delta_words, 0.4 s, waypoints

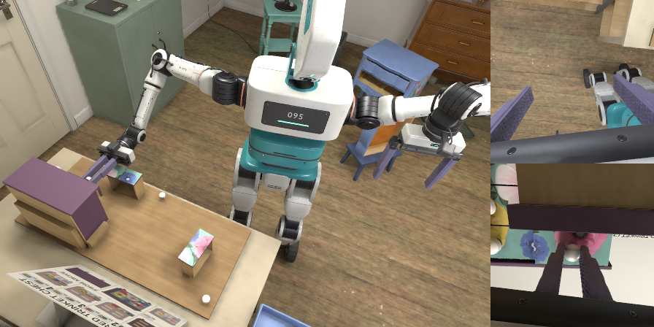R -459 917 682, -40 -2 -92, 91 -11 -40, 23. L 476 639 532, 0 100 0, -99 0 16, 128. Base. Camera 1106, 6 75 65, 100 -8 0

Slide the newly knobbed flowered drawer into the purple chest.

R left 6 near 14 tipaway 0 close 23 L right 0 B500500500
